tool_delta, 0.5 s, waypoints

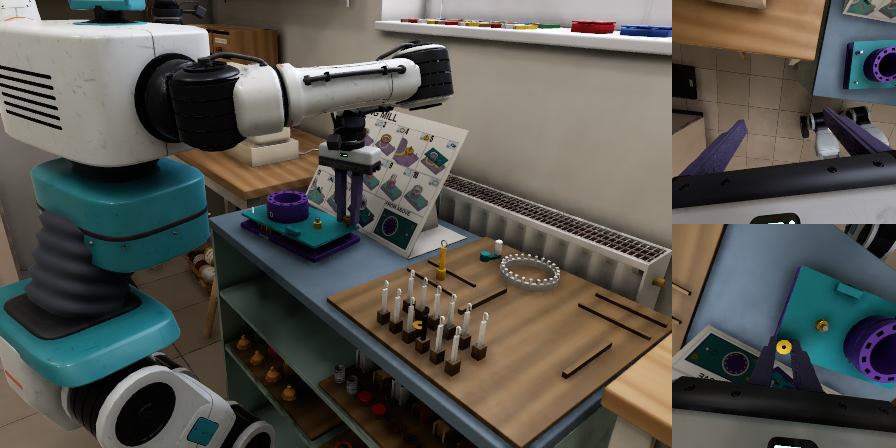R 33 451 1036, 0 100 0, -85 0 53, 23. L -389 229 1255, 0 100 0, 79 0 -61, 128. Base. Camera 1236, 1 41 91, 100 -1 0

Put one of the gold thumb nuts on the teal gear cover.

R500500506500500514486 L500500500 B500500500
